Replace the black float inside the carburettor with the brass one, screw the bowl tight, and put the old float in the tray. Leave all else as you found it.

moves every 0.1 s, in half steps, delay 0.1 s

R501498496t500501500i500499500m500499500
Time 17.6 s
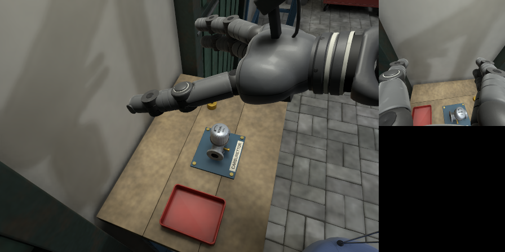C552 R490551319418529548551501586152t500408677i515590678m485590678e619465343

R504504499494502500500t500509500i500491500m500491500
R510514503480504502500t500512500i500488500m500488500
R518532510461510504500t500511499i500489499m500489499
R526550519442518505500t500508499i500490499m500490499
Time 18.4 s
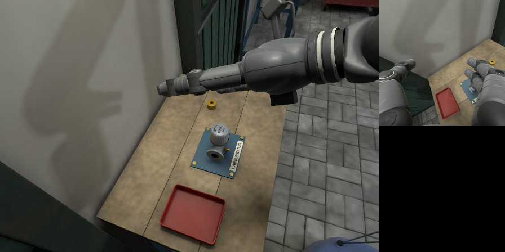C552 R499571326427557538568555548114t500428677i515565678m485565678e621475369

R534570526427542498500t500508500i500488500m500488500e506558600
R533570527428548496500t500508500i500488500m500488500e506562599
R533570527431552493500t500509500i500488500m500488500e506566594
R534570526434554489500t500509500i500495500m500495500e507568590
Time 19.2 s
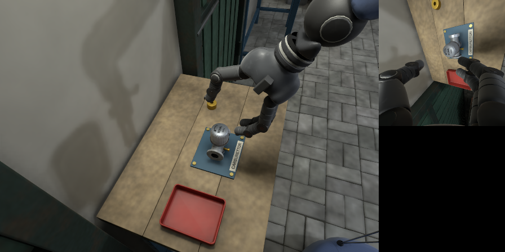C552 R513602338455588511566542437074t500449677i515546678m485546678e624501405

R510516503485518493500t500503500i500499500m500499500
R504504499495506496500t500506499i500495499m500495499
Rt500501500i500502500m500502500
hold
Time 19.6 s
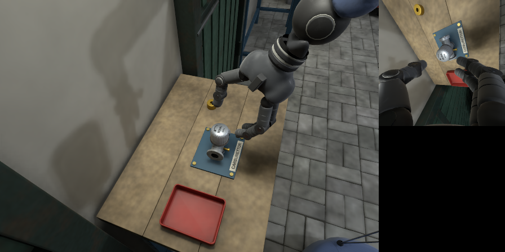C552 R515605338458590508562535429065t500455676i515543678m485543678e624504407

R501498498
hold
hold
R502496494
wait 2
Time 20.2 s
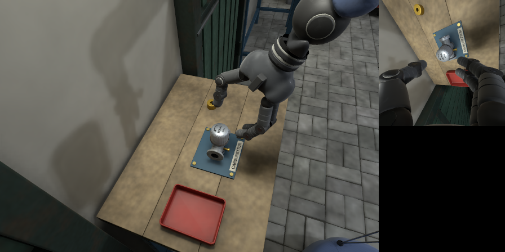C552 R515604338458590508562535429070t500453677i515545678m485545678e624503407

R501498498500502500500
R499498497494514498500
R494500498485530493500
R487506500475556486500
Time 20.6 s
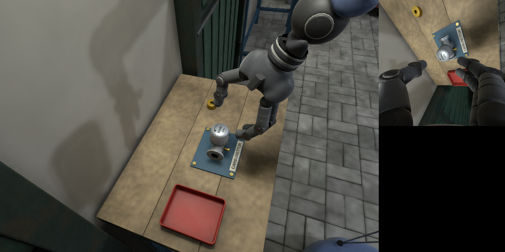C552 R514605338461592508554530421070t500453677i515545678m485545678e622504407

R485510501468580481500e457516490
R483512501467594479500e455508482
R485512501469600478500e460492468
R484514503476602478500e455490463
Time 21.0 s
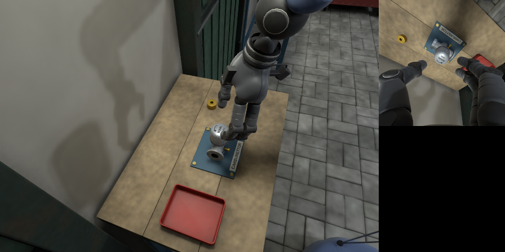C552 R511608339480598504494503400070t500453677i515545678m485545678e613505402

R484514503482602477500e455488458
R485518501486596479500e452502466
R487522500491588482500e460500466
R493536502495580488500e469510484
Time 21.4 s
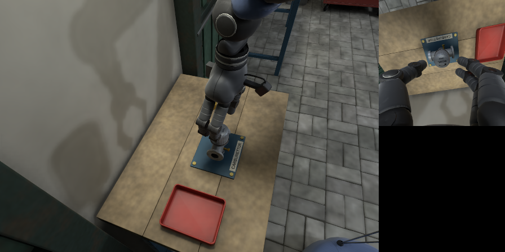C552 R508613340498600500429499429070t500453677i515545678m485545678e604503394

R498542499499568496500e475528507
R503540499502552501500e481536519
R503530497501538503500e486530519
R501514496499522502500e493518510
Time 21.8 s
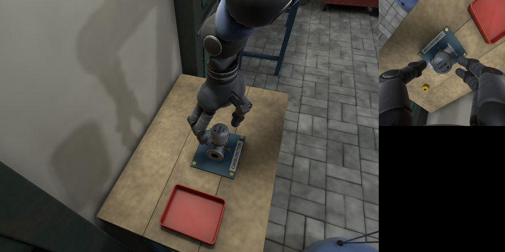C552 R508621341500600500407500464070t500453677i515545678m485545678e600508396

Re494508504
hold
hold
Rt500504500i500496500m500496500
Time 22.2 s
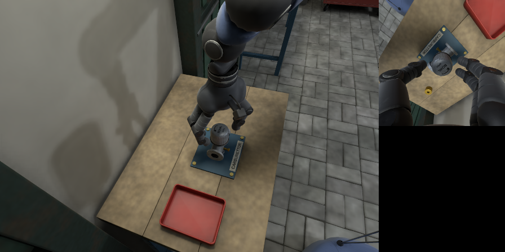C552 R508622340500600500405500467070t500453677i515545678m485545678e600509396

R501498496500498500500t500512500i500488500m500488500
Rt500512500i500488500m500488500
Rt500512500i500488500m500488500
Rt500513500i500488500m500488500
Rt500502500i500499500m500499500
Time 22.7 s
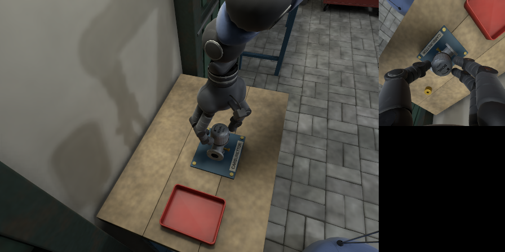C552 R508622340500600499406500467044t500466677i515532678m485532678e600509396

R499498496t500507498i500497499m500497499
Rt500516494i500490496m500489496
Rt500525490i500482494m500482494
hold
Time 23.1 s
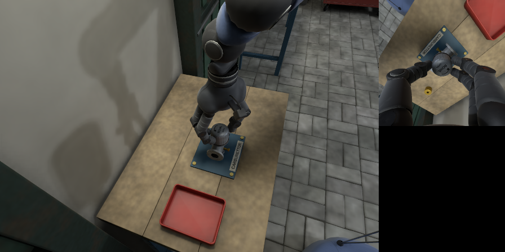C552 R508622340500600499406500467040t500468677i515530677m485530678e600509396

Rt500526491i500482495m500481495
R499496496502498501500
R499496496502490501500
R499494497500476500500m500481494
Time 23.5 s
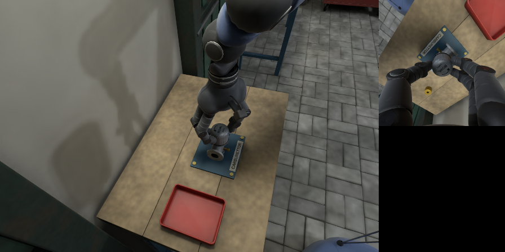C552 R508622340500600500407500464038t500468676i515529677m485529678e599509396

R499494497500458500500
R499494497500440500500e502486488
R499494496500420500500
R499492496500406500500e504476482
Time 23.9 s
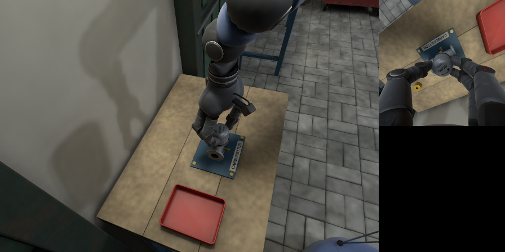C552 R508622340500600500429500429038t500468676i515528677m485529678e600506394

R499492496500402500500e505472478
R499490496500400500500e505474477
R499490496500400500500e507476477
R499488496500398500500e507474477
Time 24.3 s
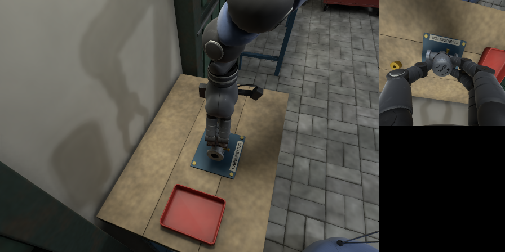C552 R508622340500600500495500400038t500468676i515528677m485529678e602500389

R499488496500396500500e506472475
R500488494500396500500e508472475
R502488494500398500500e509472473
R502488494500398500500e509472473
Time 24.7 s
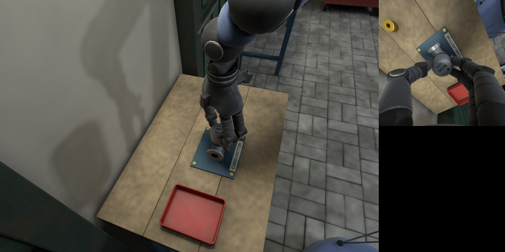C552 R508622340500600500565500424038t500468677i515528678m485529678e603494383

R502488494500396500500e507474471
R502488494500396500500e507474471
R502488494500396500500e508474469
R504488495498398499500e507472466
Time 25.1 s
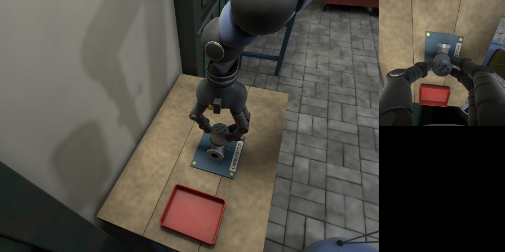C552 R508622340500600500600500491038t500468677i515528678m485529678e605488377

R504488495498398499500e507474466
R504488495500398500500e505474466
R504488495500396500500e503476463
R504488495500398500500e504476461
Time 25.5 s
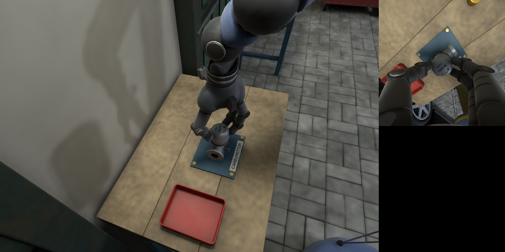C552 R507622340500600500579500562038t500468677i515528678m485529678e606482369

R505488497500398500500e503478459
R505488497500398500500e501478456
R505488497500400500500e501478456
R505488497501402498500e499484464
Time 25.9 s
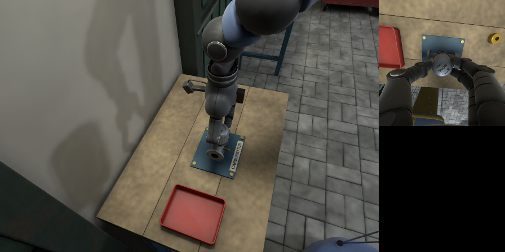C552 R507622340500600500516500599038t500468677i515529678m485529678e607477360

R504488499501412498500e497500495
R504488499500428500500e497518535
R504488499500456500500e496520539
R504490501500482500500
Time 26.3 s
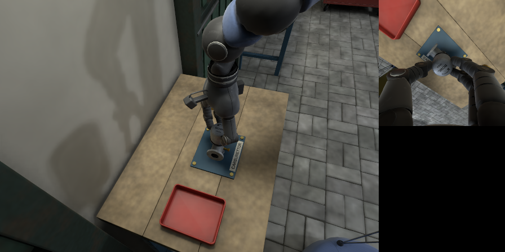C552 R508622340500600500464500593038t500468677i515529678m485529678e607479363

hold
hold
Rt500517495i500488497m500488497e495508509
R503492499501502498500t500504499i500497499m500497499e494514519
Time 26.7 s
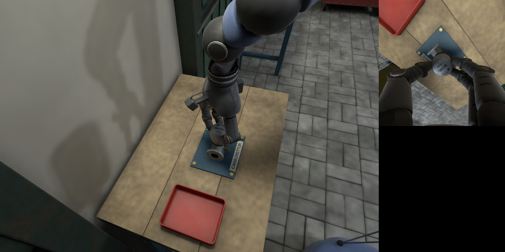C552 R508622340500600500462500593038t500468677i515529678m485530678e607480364

R503496499t500499500i500501500m500501500e493516523
R503498499500506500500t500498500i500502500m500502500e491520527
R503498499500524500500t500497500i500503500m500503500e488540557
R503498499500548500500t500495500i500506500m500505500e486552569
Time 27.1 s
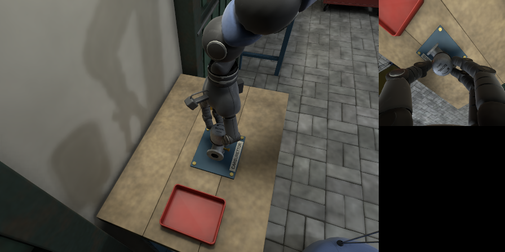C552 R508622340500600500470500595044t500465677i515532678m485532678e606484371

R500498500500574500500i500506500
R499498497502590501500i500504500
R502498494503596499500t500499500
R502496494500598500500m500501500
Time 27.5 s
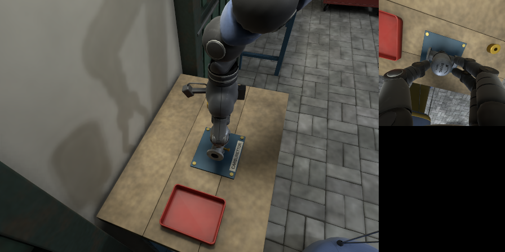C552 R508622340500600500532500595053t500461677i515537678m485536678e604492381

R501498496500600500500e490530530
R500498500500598500500
R501498498502598501500
R501498496502600501500e488528524
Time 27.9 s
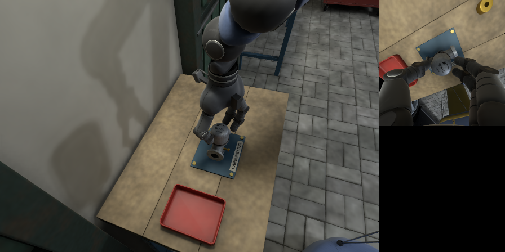C552 R508622340500600500588500547053t500461677i515537678m485537678e603498387

R501498496500600500500
R499496496500598500500
R501498496500598500500e490528518
R501498496502600501500
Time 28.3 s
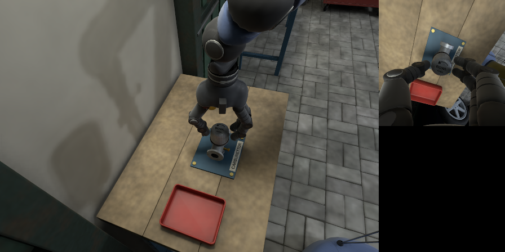C552 R508622340500600500597500475053t500461677i515537678m485537678e601504392

R501496498502598501500
R501498496500598500500e489528520
R501500496500598500500
R501498496500600500500
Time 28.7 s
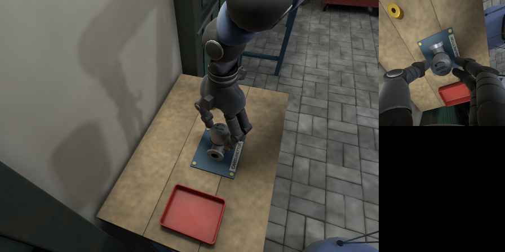C552 R508622340500600500554500416053t500461677i515537678m485537678e599509396

R501498498500598500500e491526516
R501496498500600500500
R501496496502598501500e490524512
R501498498502600501500
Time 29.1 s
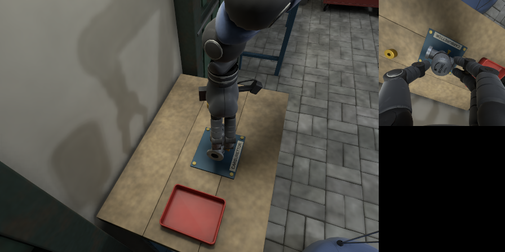C552 R508622340500600500483500402053t500461677i515537678m485537678e598514399

R499498496500600500500e492524512
R501498498500598500500
R501496496500594500500e493520510
R501498496500582500500e501492496
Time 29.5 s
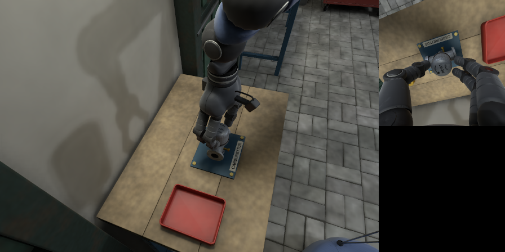C552 R508622340500600500421500439053t500461677i515537678m485537678e597518401

R501498496500566500500e512458476
R501496496502540501500e511462478
hold
R500498500500502500500
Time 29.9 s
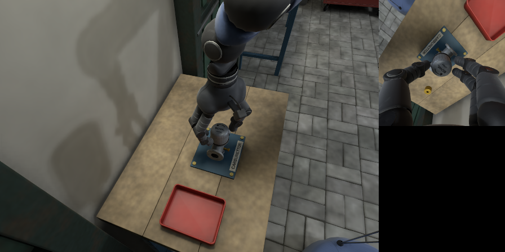C552 R508622340500600500406500467053t500461677i515537678m485537678e598512397

hold
hold
hold
hold
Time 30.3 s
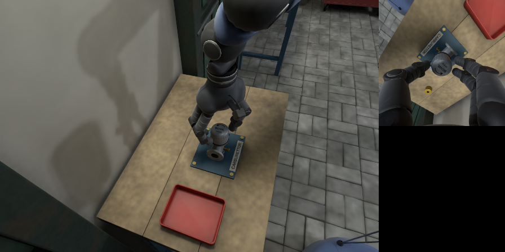C552 R508622340500600500406500467053t500461677i515537678m485537678e598512398

R503496497
hold
hold
R501498496t500503500i500497500m500497500e501494496
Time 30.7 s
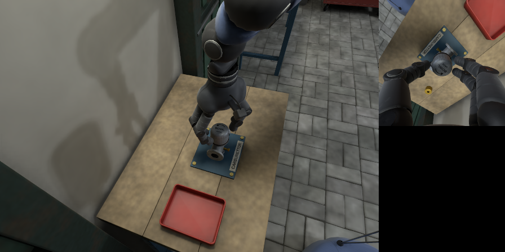C552 R508622340500600500406500467053t500461677i515537678m485537678e598512398

R499500496t500506500i500489500m500495500e503486490
Ri500494500m500495500e502492494
R501500498t500506500i500494500m500495500
Rt500500499i500496500m500495500
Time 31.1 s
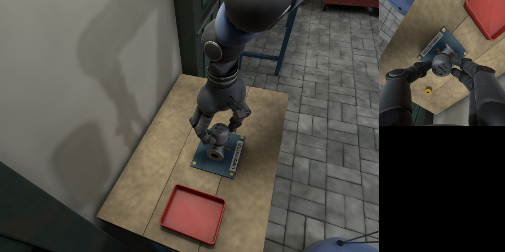C552 R508622340500600500406500467043t500466677i515530678m485532678e599510396

R499498497500496500500i500499500m500495500
R499498497500478500500t500511497i500493498m500494498
R501496498500456500500t500522494i500486496m500488496
R503494497500430500500t500529490i500481493m500483494e507482490
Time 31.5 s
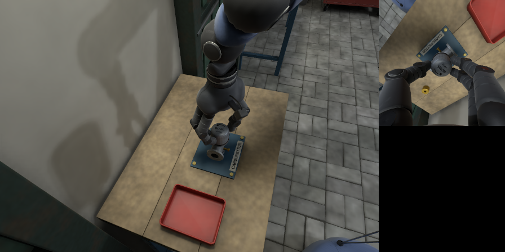C552 R508622340501600500412500452040t500467676i515528678m485529678e599509396

R501494496500410500500
R499494496500400500500i500480493m500482494e508474482
R499492496500398500500t500526491
R499490496500400500500i500481494e509474480
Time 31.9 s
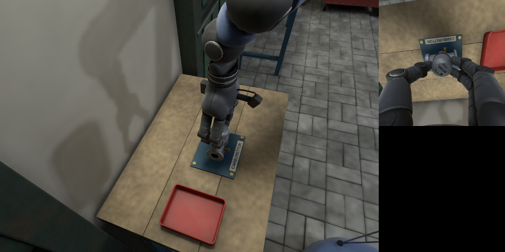C552 R508622340500600500465500406038t500468676i515528678m485529678e601503392

R499490496500400500500e509472478
R499490496500400500500e507472477
R500490494500400500500e507474477
R500490494500400500500e507474477
